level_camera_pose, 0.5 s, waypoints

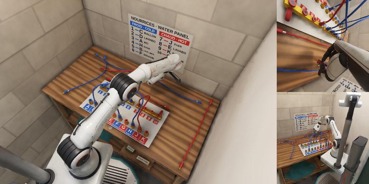R 121 1012 862, 10 81 57, -90 32 -30, 1, tips 24 49 156, 26 80 157, 9 64 88, -14 61 80, -31 59 72. Base. Camera 1124, 0 80 59, 100 0 0
R530753465510581557410532470001t500500500i500500500m500500500r500500500l500500500 B500500500

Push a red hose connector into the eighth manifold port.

R531751454501579561407524471000t506523488i504481488l501500500
